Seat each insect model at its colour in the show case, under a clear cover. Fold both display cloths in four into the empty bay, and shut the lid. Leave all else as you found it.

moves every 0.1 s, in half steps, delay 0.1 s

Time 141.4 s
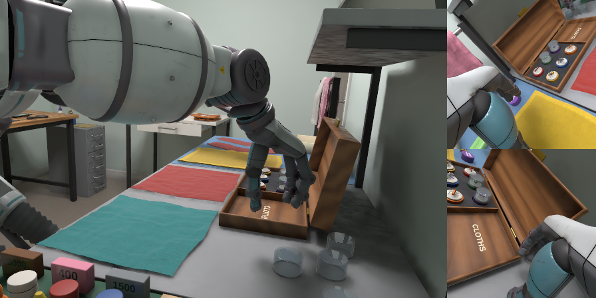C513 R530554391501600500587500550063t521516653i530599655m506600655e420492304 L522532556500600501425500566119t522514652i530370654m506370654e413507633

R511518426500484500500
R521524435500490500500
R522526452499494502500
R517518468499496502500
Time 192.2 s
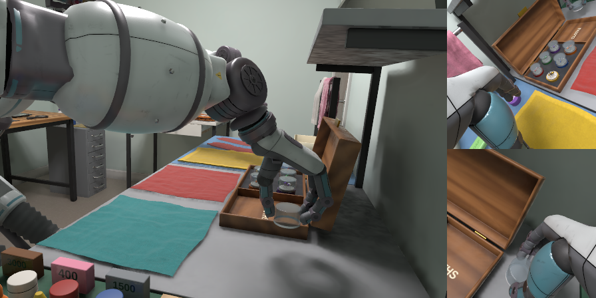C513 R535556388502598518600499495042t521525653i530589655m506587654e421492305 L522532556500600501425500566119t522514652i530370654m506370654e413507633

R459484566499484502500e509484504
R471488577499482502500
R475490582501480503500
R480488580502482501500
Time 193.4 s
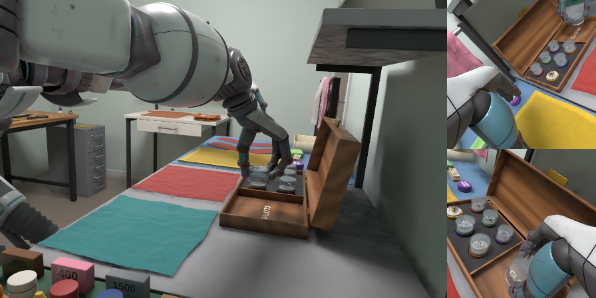C513 R527551435495599516596501529042t522525654i530589655m506587654e443486318 L522532556500600501425500566119t522514652i530370654m506370654e413507633

R513502585500484500500e560498551
R514500584500484500500e557496552
R512500583500484500500e556498556
R514498584501484498500e553498557
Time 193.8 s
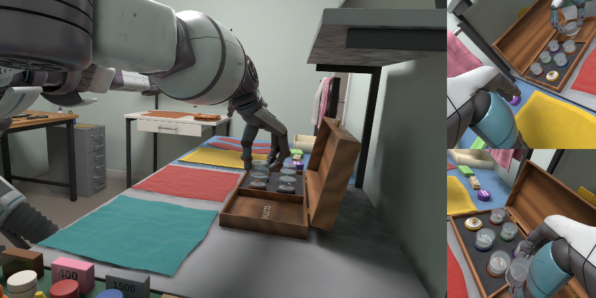C513 R530551452493599515592501539042t522525654i530589655m506587654e455485329 L522532556500600501425499566119t522514652i530370654m506370654e413507633

R513496585503484499500e551498558
R514498584501484498500e550498562
R514498584500486500500e549500564
R512502583500486500500e546500564
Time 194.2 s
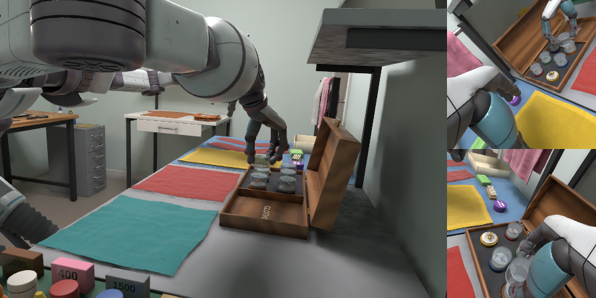C513 R532551469491599515587500550042t522525654i530589655m506587654e466484341 L522532556500600501425500566119t522514652i530370654m506370654e413508633

R517502583501486498500e543502565
R518504581501486498500e541502565
R521506584501488498500e540506567
R522508579500490500500t500509498e539510571
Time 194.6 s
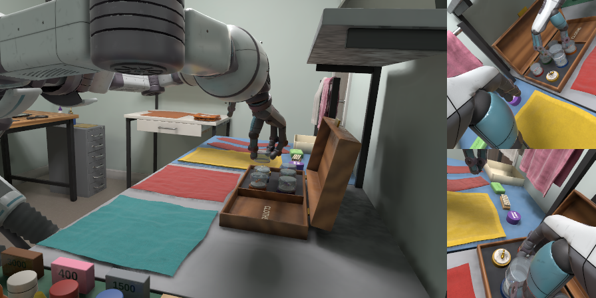C513 R536551485490599514582500558042t522525654i530589655m506587654e475484355 L522532556500600501425499566119t522514652i530370654m506370654e413507633

R521520569500494500500e533518563
R518530555501496498500e525516550
R510536535
R506532521
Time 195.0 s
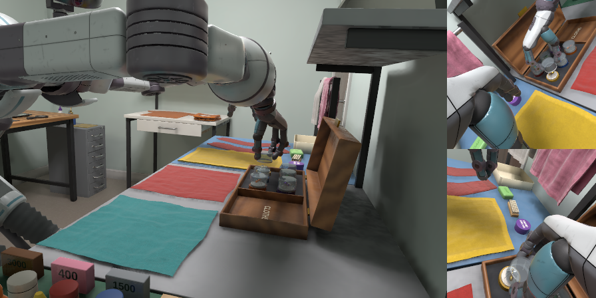C513 R539556499489599513579501561042t521525653i530589655m506587654e482487368 L522532556500600501425500566119t522514652i530370654m506370654e413507633

R503518507
hold
hold
R499502502
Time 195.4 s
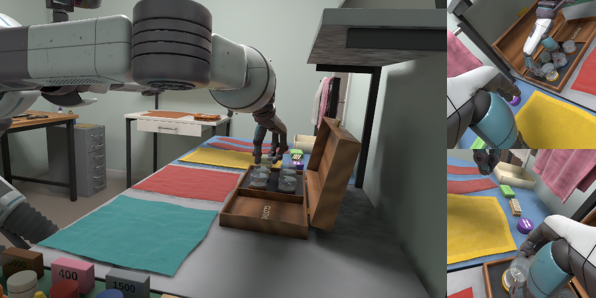C513 R540559500490599514579500561042t521525653i530589655m506587654e483489370 L522532556500600501425500567119t522514652i530370654m506370654e413507633

R499506502
R500514500
R500518500
R500518500
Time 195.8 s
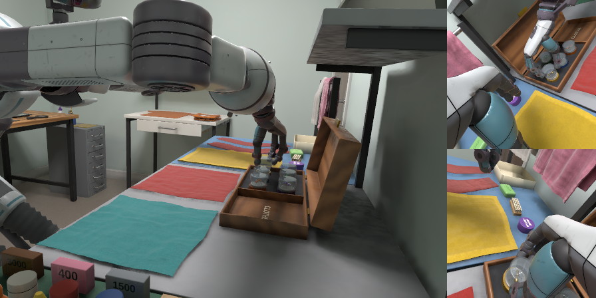C513 R540561500490599513579500561042t521525653i530589655m506587654e483490370 L522532556500600501425500566119t522514652i530370654m506370654e413507633

R500514500
R500510500
R500508500
hold
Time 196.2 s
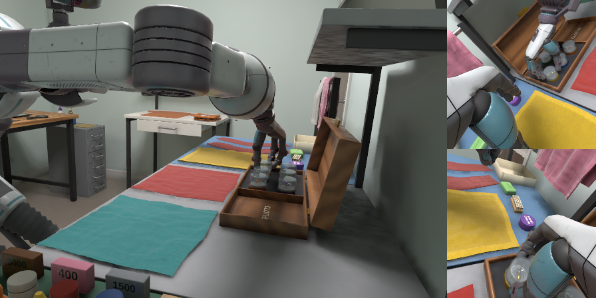C513 R540564500490599514579500561042t521525653i530589655m506587654e483492370 L522532556500600501425500566119t522514652i530370654m506370654e413507633

R500504500
hold
hold
hold
Rt501505500i500496500m500499500
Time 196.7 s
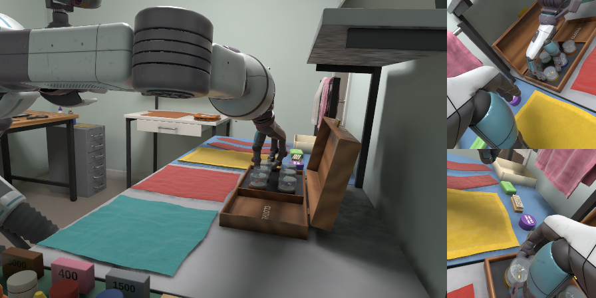C513 R540564500490599514579500561042t521525653i530589655m506587654e483492370 L522532556500600501425500566119t522514652i530370654m506370654e413507633

Rt501500500i500499500m500499500
Rt500499500i500501500m500501500
hold
Rt499500500i500501500m500502500
Rt500499500i500502500m500502500
Rt500495500i500505500m500505500
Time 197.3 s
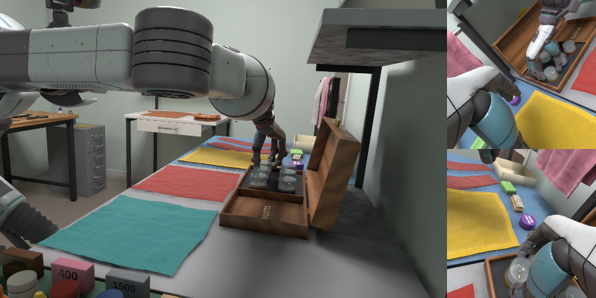C513 R540564500490599514579500561045t521523653i530590655m506589654e483492370 L522532556500600501425500566119t522514652i530370654m506370654e413507633

Rt500496500m500505500
Rt500499500m500504500
hold
Ri500500499
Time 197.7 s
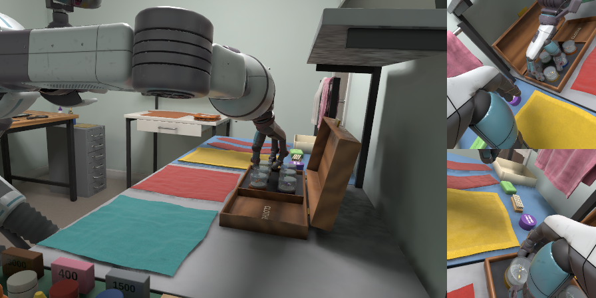C513 R540564500490599514579500561053t521521653i530595655m506595654e483492370 L522532556500600501425500566119t522514652i530370654m506370654e413507633

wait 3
R500486500
R501470498e498482499
R501448496e497468498
R498436492e492462490
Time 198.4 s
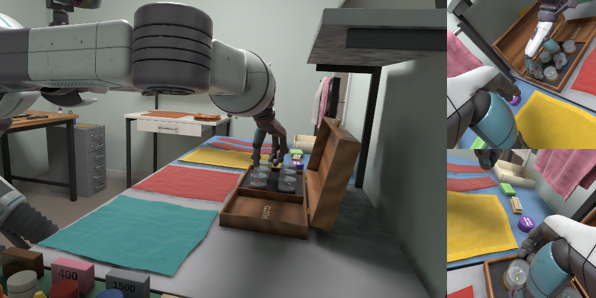C513 R540561500490599514579500561053t521521653i530595654m506595654e483491370 L522532556500600501425500566119t522514652i530370654m506370654e413507633

R484438477497510498500e486454478
R469450463493522496500e479446470
R460462452491528496500
R461466450491528496500
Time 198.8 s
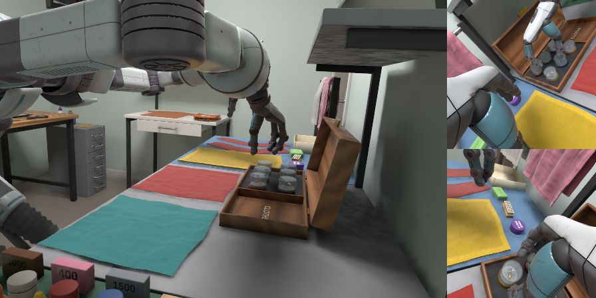C513 R536549495493599512585499553053t521521653i530595654m506595654e480482366 L522532556500600501425500567119t522514652i530370654m506370654e413507633

R465478448492530497500
R468490450494530498500
R472496448493530500500e482476476
R472496448493530500500e483474479
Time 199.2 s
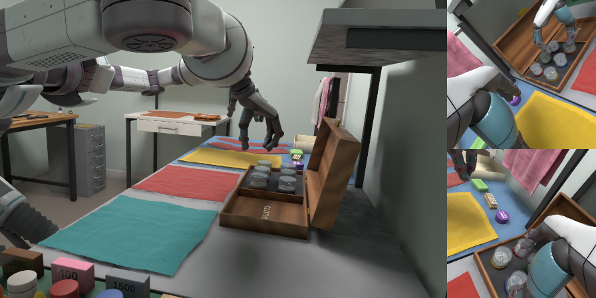C513 R529545485497600509594500535053t521521653i530595654m506595654e476476360 L522532556500600501425500566119t522514652i530370654m506370654e413507633

R469494449493530500500e483474482
R469494449494530501500
R469496449494530501500
R472496448494532501500
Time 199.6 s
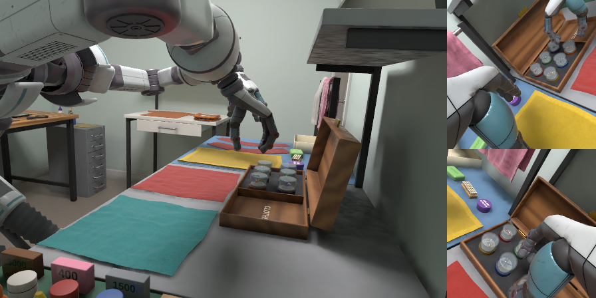C513 R524544474499600506599500515053t521521653i530595654m506595654e473471355 L522532556500600501425500566119t522514652i530370654m506370654e413507633

R472496448493532500500e488482490
R471496450493530500500e487476491
R472496452493528500500
R473494453494528501500
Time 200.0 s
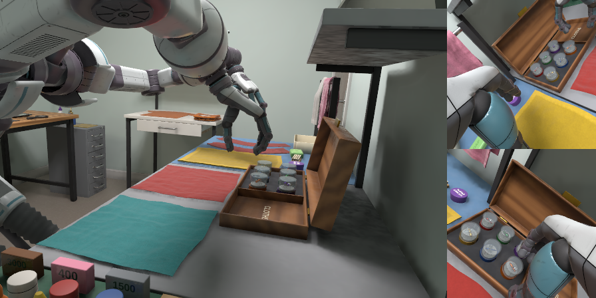C513 R518543464500600503600500493053t521521653i530595654m506595654e470468352 L522532556500600501425500567119t522514652i530370654m506370654e413508633

R479498462494522501500
R486498474496516502500
R493500488
hold
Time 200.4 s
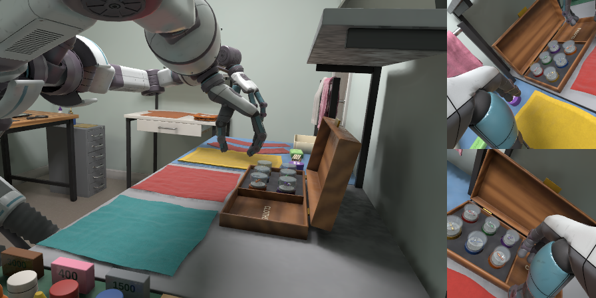C513 R514542457500600501598500479053t521521653i530595654m506595654e468467350 L522532556500600501425500566119t522514652i530370654m506370654e413508633

hold
hold
hold
R500502500 L500502500
Re501494503 Le497496501
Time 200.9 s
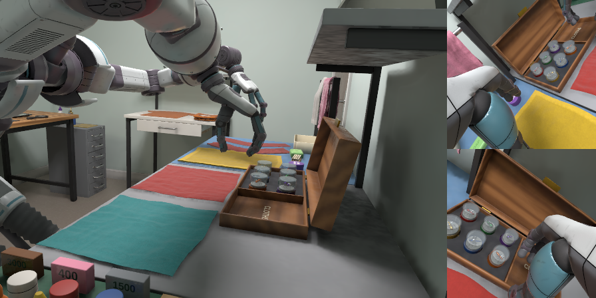C513 R514542457500600500598500479053t521521653i530595654m506595654e468466350 L522532556500600501425500566119t522514652i530370654m506370654e413508633

hold
Re501490503 Le497486501
Re501492503 Le496486499
Re501486503 Le494480501
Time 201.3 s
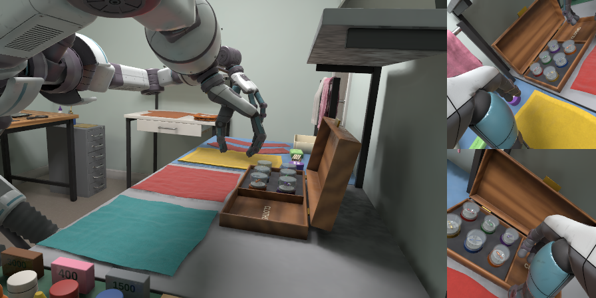C513 R514543457500600500598500479053t521521653i530595654m506595654e468465350 L522532556500600501425499567119t522514652i530370654m506370654e413507633

R500502500e502488504 Le494480501
Re502488504 L500502500e493478500
Re502484504 Le493476500
Re501482506 Le493474500
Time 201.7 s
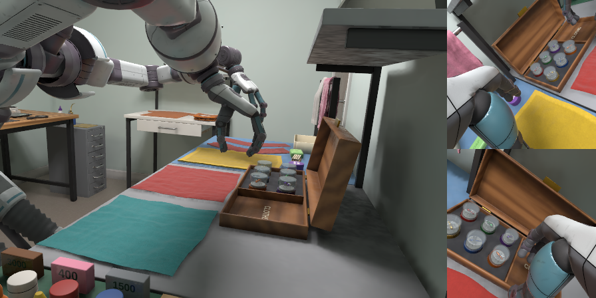C513 R514542457500600500598500479053t521521653i530595654m506595654e468463351 L522532556500600501425500567119t522514652i530370654m506370654e412502633

R498504499e501482506 L500504500e493472500
Re501480506 Le493468500
Re503480507 Le493466500
Re503480507 Le493466500
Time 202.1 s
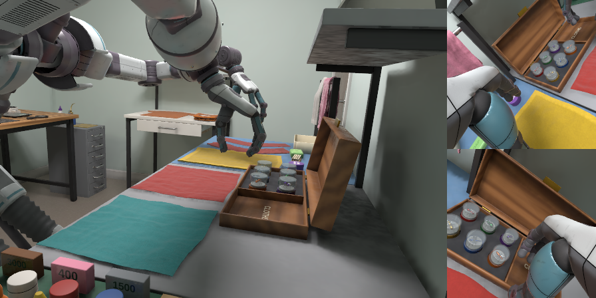C513 R514543457500600500598500479053t521521653i530595654m506595654e468459352 L522532556500600501425500567119t522514652i530370654m506370654e410497633

Re503476507 Le493464500
R500502500e502476508 L500502500e493462500
Re502478508 Le494464498
R500502500e502478508 Le494464498
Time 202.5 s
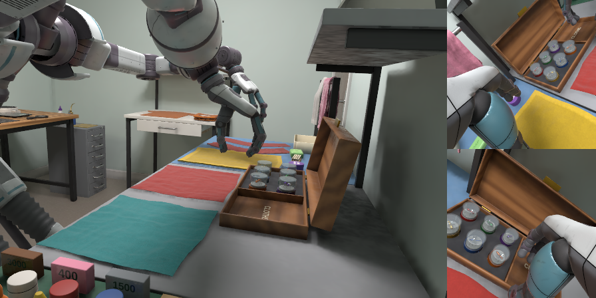C513 R514543457500600500598500479053t521521653i530595654m506595654e468454353 L522532556500600501425500567119t522514652i530370654m506370654e409490633

Re502476508 Le494462498
Re501474510 Le494460498
Re501472510 L498502499e497460498
Re499478509 Le497466498
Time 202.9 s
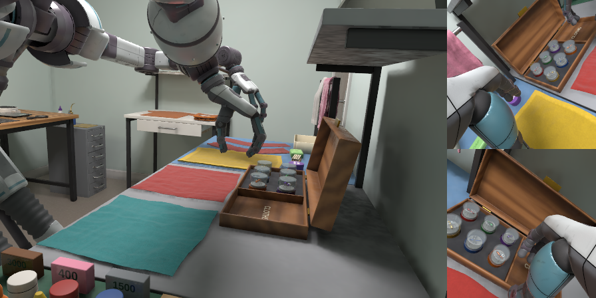C513 R514543457500600500598500479053t521521653i530595654m506595654e469449355 L522532556500600501425500567119t522514652i530370654m506370654e408482633

Re499480509 Le498470496
Re498478511 Le498468496
Re498476511 Le499466494
Re497476512 Le499466494
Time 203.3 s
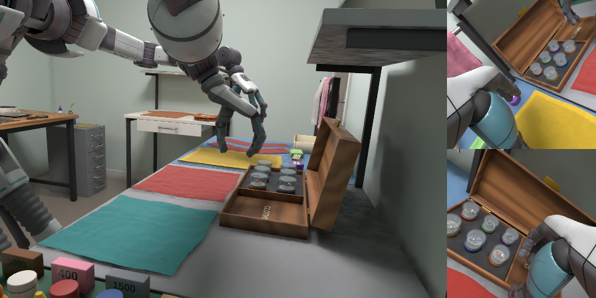C513 R514543457500600500598500479053t521521653i530595654m506595654e469444357 L522532556500600501425500567119t522514652i530370654m506370654e408475632

Re494474513 Le499466494
R498500499e493472514 Le498466492
Re492468516 Le498464492
Re491466518 Le499462490
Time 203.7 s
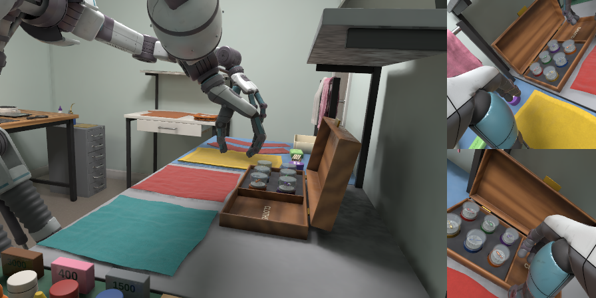C513 R514543456500600500598500479053t521521653i530595654m506595654e468439359 L522533556500600501425499567119t522514652i530370654m506370654e407469631

R500500500e490470519 L500500500e499464490
Re489474517 Le499472490
R500498500e490478512 Le498478492
R497500501e491486511 L500500500e497484493
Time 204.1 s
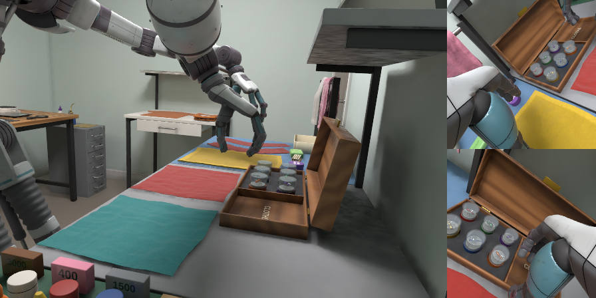C513 R514543457500600500598500479053t521521653i530595654m506595654e466433363 L522532556500600501425500567119t522514652i530370654m506370654e407462629

Re490486508 L500496500e499484494
R503494499 Le498486496
R501496498 L500496500
hold
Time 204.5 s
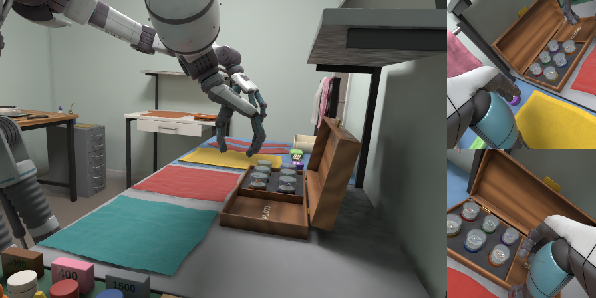C513 R514543457500600500598500479053t521521653i530595654m506595654e464430365 L522533556500600501425499567119t522514652i530370654m506370654e407459628

hold
hold
hold
hold
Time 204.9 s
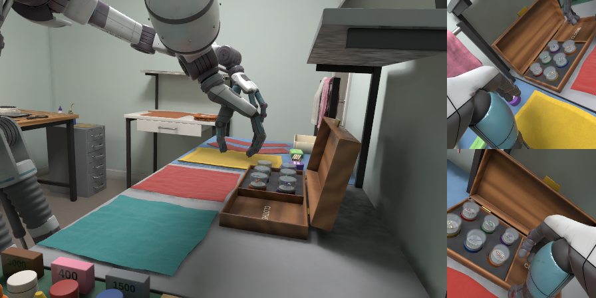C513 R514543456500600500598500479053t521521653i530595654m506595654e464430365 L522532556500600501425499567119t522514652i530370654m506370654e407459628

R490500501t500502500i500499500m500499500 L490502493t500499500i500501500m500501500
R479504503500496500500t500505500i500496500m500495500e496498499 L478506483t500496501i500504501m500505500
R461512505500492500500t500505500e495500497 L462514470t500493501i500507501m500508500
R448512506500490500500t500505500i500496500m500495500e494502494 L452514461498498499500t500490501i500509501m500510500
R435522505500488500500t500504500i500496500m500497500e497514491 L437526454t500489500i500510500m500510500
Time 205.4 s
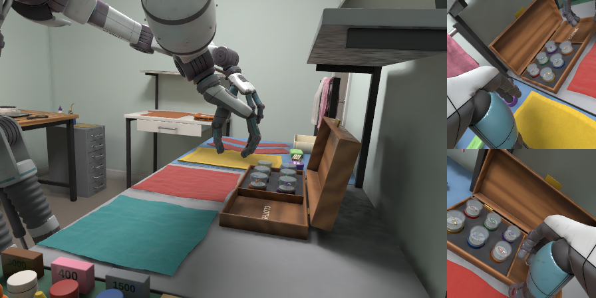C513 R511543457500600500598500482046t521525653i530592654m506591654e463429365 L519533553500600501425500566114t522509653i530375655m506375654e405458628

R435520505500488500500i500499500m500499500e496514488 L437520451500498500500t500490500i500510500m500511500
R435516507500488500500t501512498i500493499m500496499e497512491 L438518452500498500500t499490500i500510500m500511500
R432520508500486500500t500501500i500498500m500499500 L437522451t500490500i500510500m500511500
R432520508500486500500t501506499i500497500m500497500e488544478 L437524451500498500500t500489500i500510500m500510500
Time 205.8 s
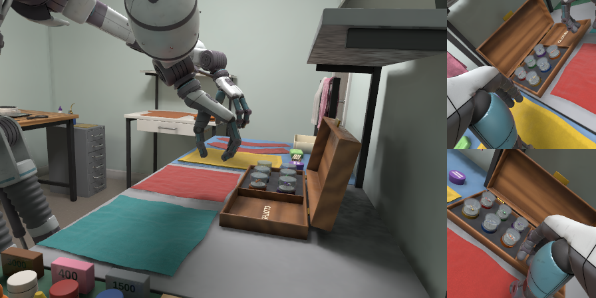C513 R497548458500600500599500490036t521531653i530588654m506587654e462432363 L506538544500600501424500565087t522496653i530389655m506389654e401458630

R433520506500488500500t500495501i500502501m500501501e484552473 L437522451500498500500t500489500i500510500m500510500
R435520505500488500500e489542481 L438522449t500490500i500511500m500511500
R435520505500486500500e496526492 L435524450499498502500t500491500i500511500m500511500
R433522506502486501500m500501500e498522499 L437524451t500491500i500507500m500510500
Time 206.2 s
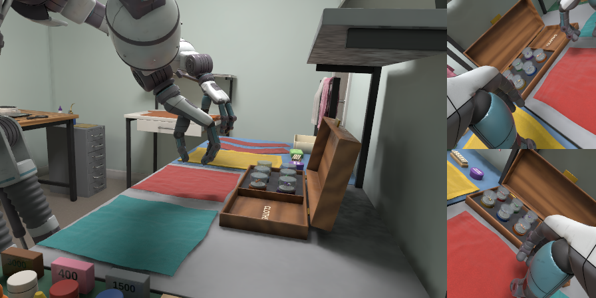C513 R484552459501600500600499499035t522531653i530587655m506586655e460441359 L494543533500600501423500564059t521482653i530402655m506402654e398460631

R434520509502488501500e497526498 L437524454500498500500t500492500i500505500m500505500
R434518509500488500500e486548486 L438532459500498500500t500498500i500504500m500503500
R433520506499488502500e481558482 L436542467500498500500t500497500
R433522504499488502500e486548488 L437548472500498500500t500495499i500505499m500503499
